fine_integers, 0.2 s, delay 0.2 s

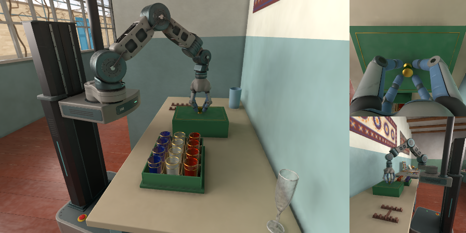R 465 264 121, 0 0 -100, 87 -50 0, 41, tips 0 -30 157, 30 0 157, 0 30 156, -29 0 157. Base. Camera 708 -690 481, -35 85 -39, 93 37 -2
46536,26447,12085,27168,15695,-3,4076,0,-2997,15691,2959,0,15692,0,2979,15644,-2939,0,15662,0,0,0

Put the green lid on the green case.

46540,26459,11773,27171,15702,11,4168,0,-3030,15743,3011,0,15712,0,3057,15764,-3008,0,15781,-1,0,2
